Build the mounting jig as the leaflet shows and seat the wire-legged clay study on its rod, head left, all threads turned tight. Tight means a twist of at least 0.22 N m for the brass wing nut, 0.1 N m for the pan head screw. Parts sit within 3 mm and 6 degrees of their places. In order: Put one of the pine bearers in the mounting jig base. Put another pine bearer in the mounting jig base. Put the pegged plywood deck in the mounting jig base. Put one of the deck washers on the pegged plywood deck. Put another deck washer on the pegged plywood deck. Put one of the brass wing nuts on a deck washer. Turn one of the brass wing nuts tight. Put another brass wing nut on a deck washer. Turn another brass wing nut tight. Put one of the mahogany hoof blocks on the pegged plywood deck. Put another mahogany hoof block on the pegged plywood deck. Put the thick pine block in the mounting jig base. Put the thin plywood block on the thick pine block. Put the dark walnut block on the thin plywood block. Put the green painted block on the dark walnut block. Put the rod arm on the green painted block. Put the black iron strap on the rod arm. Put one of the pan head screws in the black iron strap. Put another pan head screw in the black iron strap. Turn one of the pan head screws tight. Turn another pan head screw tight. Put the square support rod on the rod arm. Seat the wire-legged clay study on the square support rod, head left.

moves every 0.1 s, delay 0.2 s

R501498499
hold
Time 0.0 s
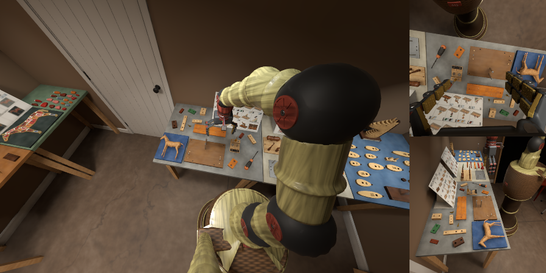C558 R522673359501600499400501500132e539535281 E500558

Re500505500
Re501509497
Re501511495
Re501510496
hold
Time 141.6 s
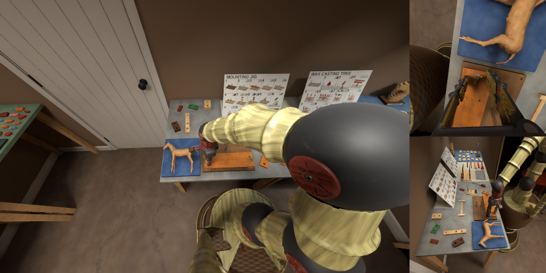C558 R503682322501600499443501582046e537534263 E500558

R501499499500442501500
R501499499500443501500
R501498499500443500500
R501498499500443500500
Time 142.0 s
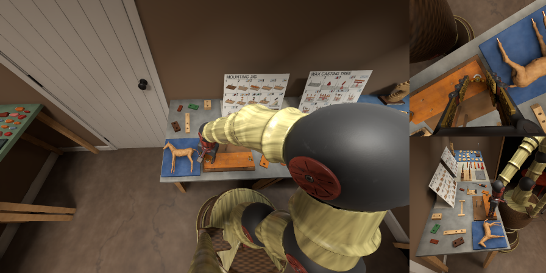C558 R503683322500600499403500524046e537534263 E500558

R501499499500442500500
R501499499500442501500
R501499499500443501500
R501498500500443500500
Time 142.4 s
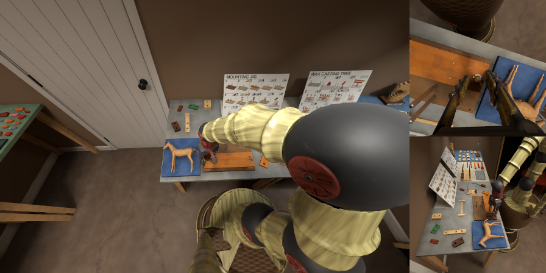C558 R503683322500600499417500444046e537534263 E500558

R501498500501442500500
R501498499500442500500
R501499498500443501500
R501499499500443501500
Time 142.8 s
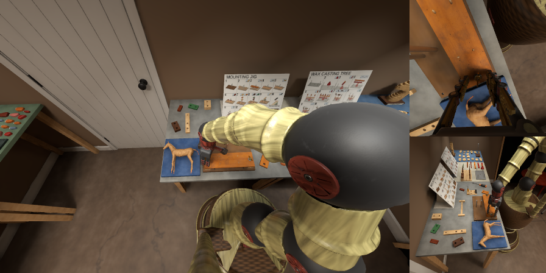C558 R503682322501600499485499401046e537534263 E500558

R501499499500443501500
R501498499501443500500
R501498499501443500500
R501498499500442500500
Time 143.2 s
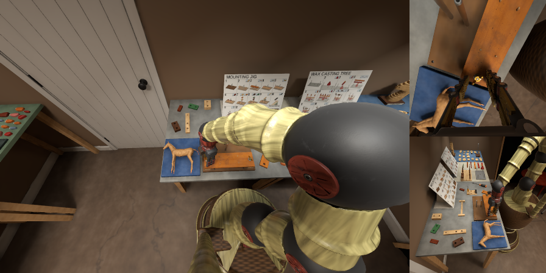C558 R503683322501600499570499428046e537534263 E500558

R501499499500442501461
R501499499500443501500
R501498499500447501500
R501498499500465500500
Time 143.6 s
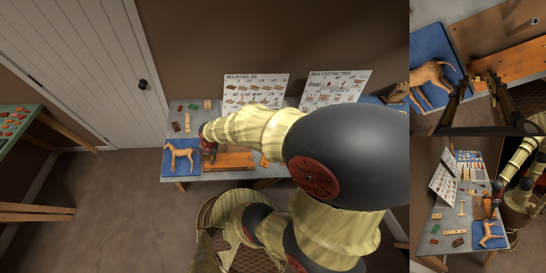C558 R503683322500600499600499493046e537534263 E500558

hold
R501499499500498500500
hold
hold
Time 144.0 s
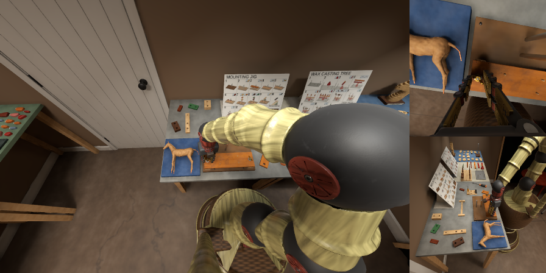C558 R504683322501600498597499524024e537534263 E500558

hold
hold
hold
hold
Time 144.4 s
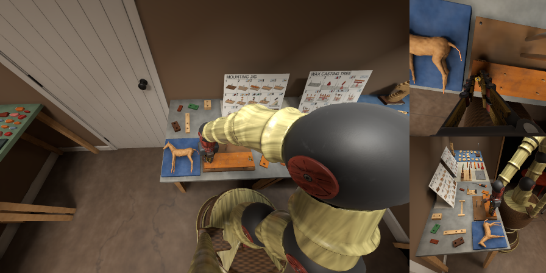C558 R503683322501600498597500523012e537534263 E500558

R501498500500523500500
R501498500500545500504
R501498500500556499500
R502498499500557499500
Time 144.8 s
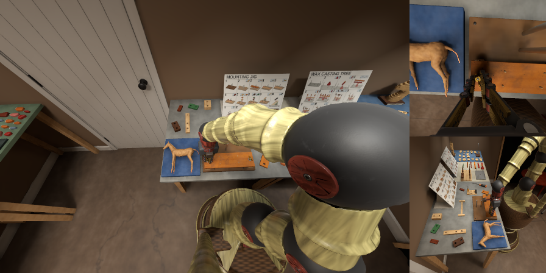C558 R503683322500600498600500493012e537534264 E500558

R502498499500558499500
R502498499500557499500
R502498499500557499500
R502498499500557499500
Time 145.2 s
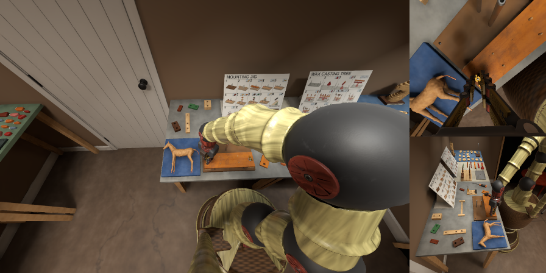C558 R503683322500600499555499417012e537534263 E500558

R502498498500557499500
R502498498500557499500
R501498498500558500500
R501498498499558500500
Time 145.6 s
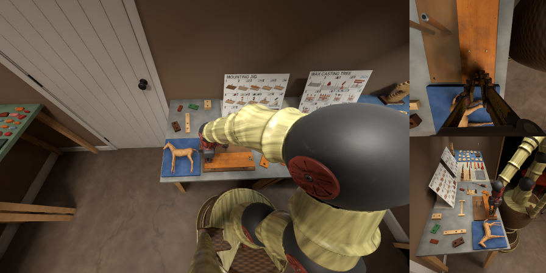C558 R503683322501600499487499401012e537534263 E500558

R501498498499557500500
R501498498499557500500
R501498498500557500500
R501498498500557500500
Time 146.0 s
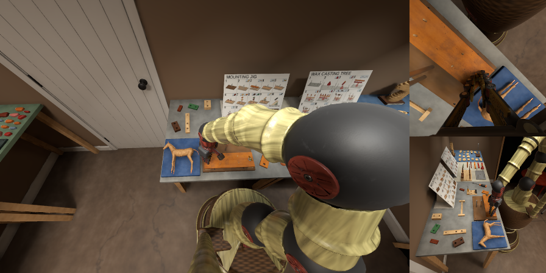C558 R503683322501600499413500451012e537534263 E500558

R501498498500557500500
R501498498500557500500
R500498498500557500500
R500498499500557500500
